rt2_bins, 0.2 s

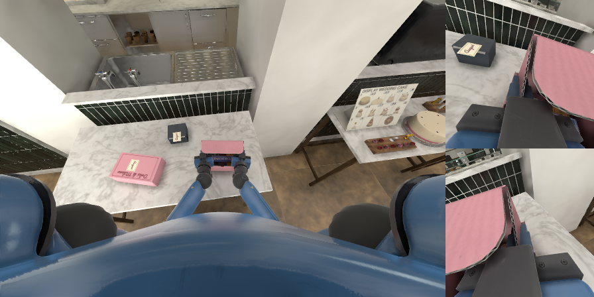R 514 -105 122, 94 -10 -34, -13 -99 -6, 7. L 515 108 121, 94 9 -34, 12 -99 6, 7. Base. Head 0 60. Camera 95 0 866, 50 0 -87, 0 -100 0

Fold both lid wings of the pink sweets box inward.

0 124 127 121 123 104 134 242 124 129 121 132 105 122 243 128 128 128 128 128
